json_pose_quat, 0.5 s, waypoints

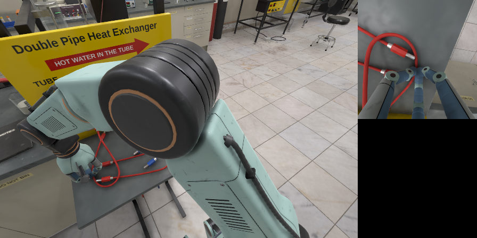R 407 304 937, 0 1 -100, 36 93 0, 0, tips 0 -9 147, 5 2 146, -3 6 146. Base. Head -31 46. Camera 45 169 1462, 59 -36 -72, -52 -86 0
{"arm": {"position": [0.407, 0.304, 0.937], "rotation": [0.001, -0.181, -0.983, -0.003], "gripper": 0.000, "thumb": [0.000, -0.009, 0.147], "index": [0.005, 0.002, 0.146], "middle": [-0.003, 0.006, 0.146]}, "base": [0.000, 0.000, 0.000], "head": [-0.545, 0.810]}

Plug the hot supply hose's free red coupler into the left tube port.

{"arm": {"position": [0.347, 0.331, 0.945], "rotation": [0.001, -0.181, -0.983, -0.004], "gripper": 0.067, "thumb": [0.000, 0.036, 0.105], "index": [-0.039, -0.022, 0.082], "middle": [0.039, -0.022, 0.083]}}
